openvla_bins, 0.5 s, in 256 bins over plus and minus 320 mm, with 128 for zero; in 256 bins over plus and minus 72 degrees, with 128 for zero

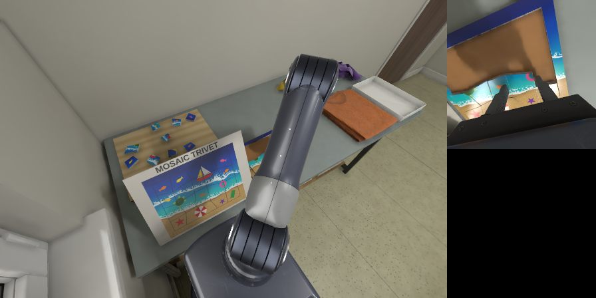R 266 3 938, 0 60 80, 89 -36 27, 59. Base. Head -29 53. Camera 1590, 0 -60 -80

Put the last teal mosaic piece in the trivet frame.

109 116 126 128 135 137 127 128 128 128 128 128
